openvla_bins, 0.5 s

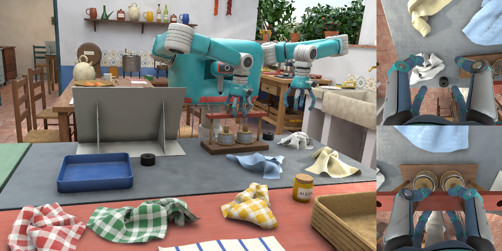R 205 -51 1347, -5 96 27, -90 -15 40, 47, tips 0 -30 122, 31 0 122, 0 30 122, -31 0 122. L 456 -80 1333, -4 96 26, -51 21 -83, 79, tips 0 47 123, 46 0 123, 0 -46 123, -47 0 124. Base. Camera 452, 4 -96 -26

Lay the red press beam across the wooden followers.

128 132 129 128 128 128 65 128 128 128 128 127 128 128 128 128 128 127 128 128 128 128 128 128 128 162 128 128 128 128 128 128 128 128 128 128 128 128 128 128 128
